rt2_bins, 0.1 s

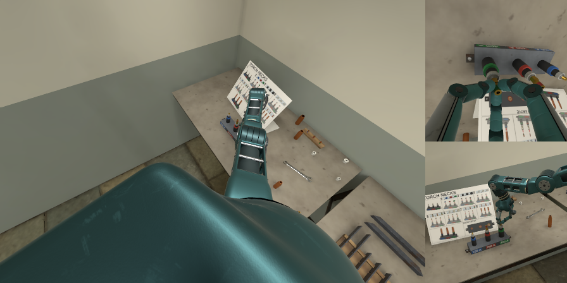R 545 308 135, 14 22 -97, 52 82 26, 6, tips 0 -11 151, 11 6 152, -10 6 152. Base. Camera 74 52 817, 34 40 -85, 76 -65 0

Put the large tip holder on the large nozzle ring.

0 128 128 128 128 128 87 255 128 128 128 128 128 128 128 128 128 128 128 128
